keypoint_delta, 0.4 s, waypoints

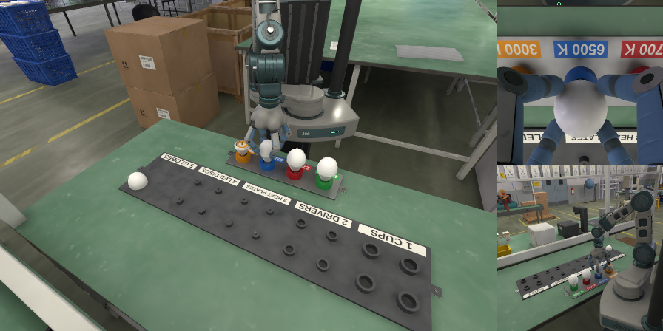R 49 492 654, 0 100 0, 29 0 -96, 57, tips 0 -37 157, 38 0 157, 0 39 157, -38 0 157. Base. Camera 575, -2 66 75, 100 3 0

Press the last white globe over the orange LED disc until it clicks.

R489448499493500526508501474t500486500i514500500m500513500r487500500 B500500500
